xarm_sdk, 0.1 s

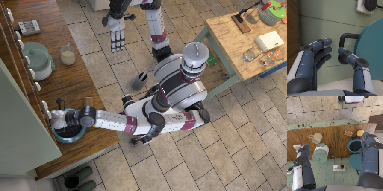R 443 -291 472, 0 0 -100, 0 100 0, 126, tips 0 -75 145, 23 74 147, 0 74 147, -23 74 147. L 891 -58 326, 90 -33 -28, -30 -1 -96, 14, tips 0 16 144, 23 -16 147, 0 -16 147, -23 -16 147. Camera 807 235 1261, -42 -21 -88, -85 45 29
right.set_servo_cartesian([443.4, -291.0, 471.7, 180.0, 0.0, 180.0])
right.set_gripper_position(850)
right.move_thumb(0.0, -75.3, 145.1)
right.move_index(23.0, 73.6, 146.7)
right.move_middle(0.0, 73.6, 146.7)
right.move_ring(-23.0, 73.6, 146.7)
left.set_servo_cartesian([890.7, -57.6, 325.7, -106.2, -5.9, -108.3])
left.set_gripper_position(96)
left.move_thumb(0.0, 16.0, 144.4)
left.move_index(23.0, -16.3, 146.9)
left.move_middle(0.0, -16.0, 146.7)
left.move_ring(-23.0, -16.1, 146.7)

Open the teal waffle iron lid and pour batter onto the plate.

right.set_servo_cartesian([444.3, -290.9, 471.5, 180.0, 0.0, 180.0])
left.set_servo_cartesian([892.3, -57.3, 323.8, -106.3, -5.9, -108.2])
left.set_gripper_position(123)
left.move_thumb(0.0, 19.8, 145.3)
left.move_index(23.0, -16.1, 146.8)
left.move_middle(0.0, -15.4, 146.7)
left.move_ring(-23.0, -15.5, 146.6)
